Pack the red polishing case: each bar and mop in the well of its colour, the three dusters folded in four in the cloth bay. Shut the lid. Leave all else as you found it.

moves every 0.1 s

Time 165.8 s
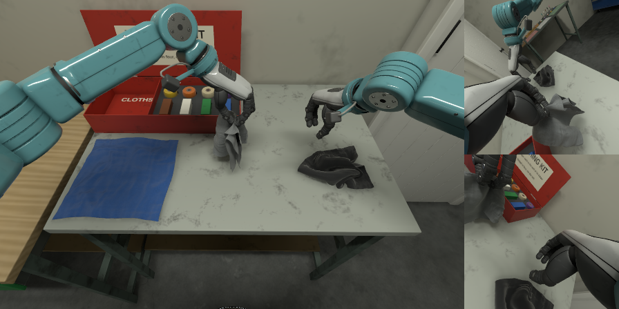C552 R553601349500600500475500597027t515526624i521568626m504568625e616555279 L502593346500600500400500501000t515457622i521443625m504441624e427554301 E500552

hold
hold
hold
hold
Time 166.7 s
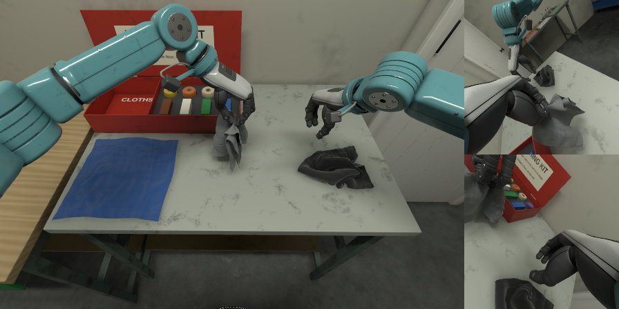C552 R553601349500600500475500597027t515526624i521568626m504568625e616555279 L501592346500600500400500500000t515457622i521443625m504441624e426554301 E500552

L488497497500491500500
L483497495500487499500
L480496495500484499500
L479496494500483500500
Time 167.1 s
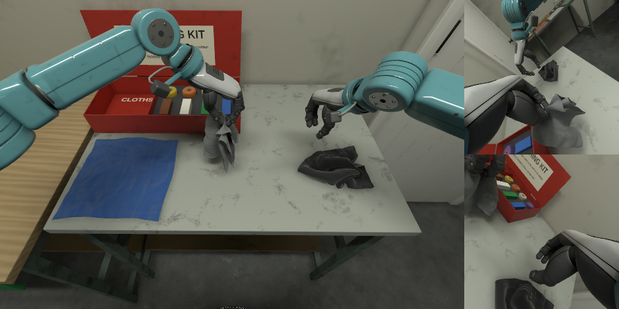C552 R553601349500600500475500597027t515526624i521568626m504568625e616555279 L495591345500600500402500482000t515457622i521443625m504441624e416554298 E500552

L479496494500483500500
L478496494500483500500
L476497494500483500500i499511496
L475497494500483500500
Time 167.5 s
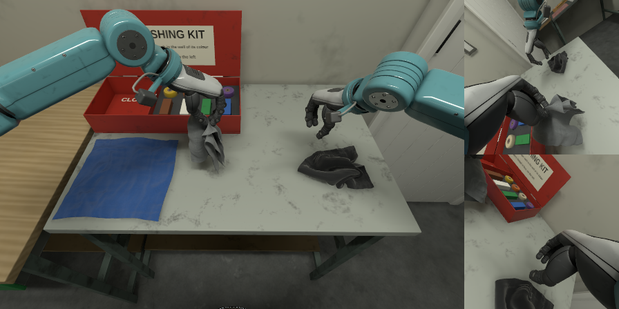C552 R553601349500600500475500597027t515526624i521568626m504568625e616555279 L486590342500600500409500459000t515457622i521443625m504441624e405553293 E500552

L479498495500483500500
L483498496500483500500
L485499496499483500500e486495491
L485499496499483500500
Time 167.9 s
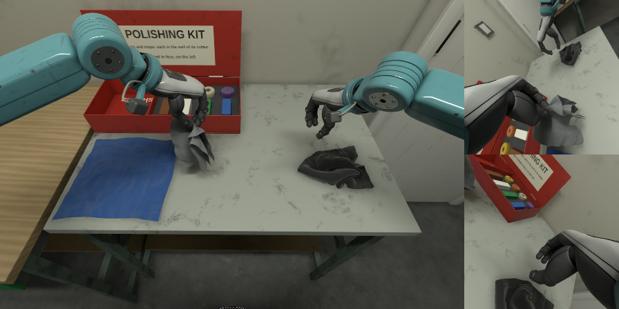C552 R553601349500600500475500597027t515526624i521568626m504568625e616555279 L478589340500600500422500438000t515457622i521443625m504441624e397552288 E500552

L485499496500483500500
L484500496500483500500
L484500496500483500500
L484500495500483500500
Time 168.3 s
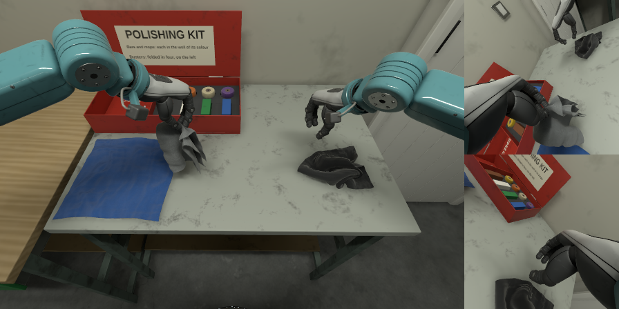C552 R553601349500600500475500597027t515526624i521568626m504568625e616555279 L471589339501600500439501420000t514457622i521443625m504441624e393552285 E500552

L483500495500483500500
L483500495500483500500
L483500495500483501500
L483500495500484501500
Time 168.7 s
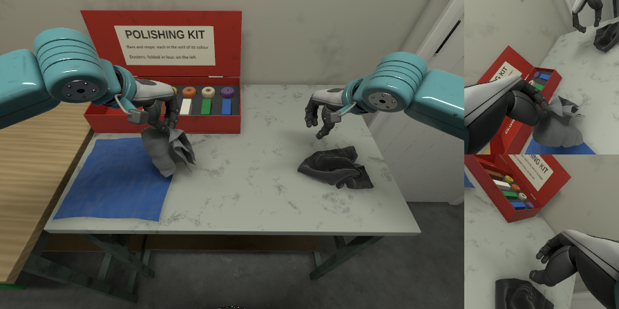C552 R553601349500600500475500597027t515526624i521568626m504568625e616555279 L464589336500600501461501408000t514457622i521443625m504441624e389552282 E500552

L483500496500483500500
L483500496499483500500
L483500496499483500500
L483500496500483500500e495496496
